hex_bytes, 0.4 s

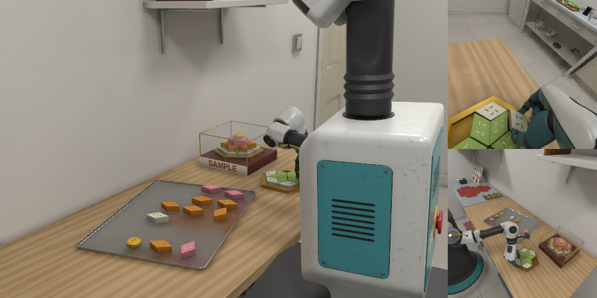R 257 573 1434, -18 94 28, 98 20 -5, 19, tips 14 21 124, 15 67 126, 7 44 66, -10 42 59, -21 40 54. Base. Camera 610, -1 32 95, 100 2 0

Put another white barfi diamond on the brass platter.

8037136D78008017A7B3A7FF7A68038018868038017F38288038088137FB7FA81E800800800
